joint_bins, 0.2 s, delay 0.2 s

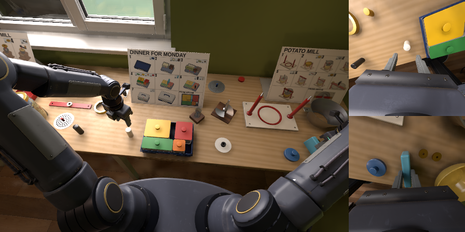R joints 41 53 -22 60 7 54 -73, 404 -645 71, 0 1 -100, 29 -96 -1, 21. L joints 21 30 16 113 -43 43 1, 413 268 150, 0 0 -100, -41 -91 0, 50. Torso joints 577. Base. Head 5 57. Camera 43 5 798, 54 5 -84, 9 -100 0

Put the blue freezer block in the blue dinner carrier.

123 114 126 132 125 139 130 0 128 128 128 128 128 128 128 116 128 128 128 128 128 128
